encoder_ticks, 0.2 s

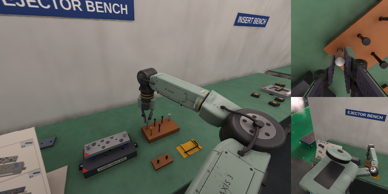R joints 73 110 -80 101 -68 96 61, 682 -156 92, 0 0 -100, -50 -87 0, 14. Torso joints 590. Base. Camera 243 -25 495, 84 -24 -49, -27 -96 0
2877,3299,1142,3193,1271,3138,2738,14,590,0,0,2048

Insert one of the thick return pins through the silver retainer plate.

2877,3298,1142,3193,1271,3138,2738,8,590,0,0,2048
